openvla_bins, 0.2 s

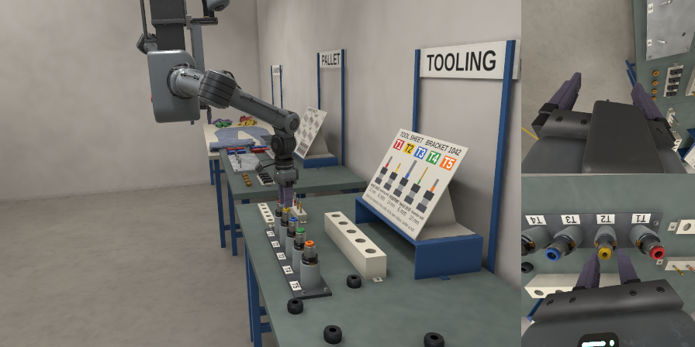R 89 100 1461, 6 97 24, -32 -21 92, 33. L -337 -290 2352, 5 97 25, 96 1 -26, 94. Base. Camera 1446, -5 -97 -25

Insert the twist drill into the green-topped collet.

131 116 151 127 115 125 72 128 128 128 128 128 128 255 128 128 128
